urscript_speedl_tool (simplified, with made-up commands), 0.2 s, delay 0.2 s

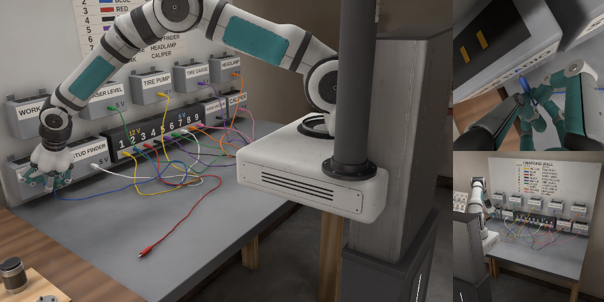R -521 455 973, -37 89 25, 74 45 -51, 15, tips 0 28 99, 25 -8 108, 8 5 142, -8 2 139, -25 -8 109. Base. Camera 526, -2 36 93, 100 5 0

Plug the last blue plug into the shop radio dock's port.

speedl(in_tool([0.006, -0.021, 0.002, 0.00, 0.00, 0.00]), a=5)
rq_move(254)
set_thumb([0.000, 0.000, 0.000])
set_index([0.000, 0.000, 0.000])
set_middle([0.000, 0.000, 0.000])
set_ring([0.000, 0.000, 0.000])
set_little([0.000, 0.000, 0.000])
set_base([0.000, 0.000, 0.00])
